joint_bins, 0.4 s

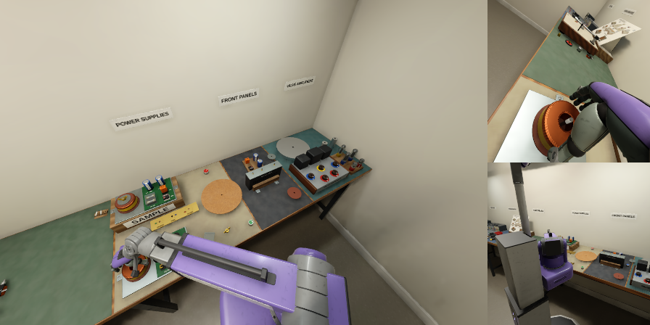R joints -63 80 56 22 -48 -37, 274 583 56, 0 0 -100, 0 100 0, 92, tips 15 -5 122, 21 103 118, 4 102 123, -13 97 120, -29 96 101. Torso joints 674. Base. Camera 35 159 836, 69 -12 -72, -17 -99 0

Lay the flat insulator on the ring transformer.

142 163 111 124 92 133 255 128 124 127 128 130 128 128 131 127 128 133 128 128 133 125 128 128 128 128
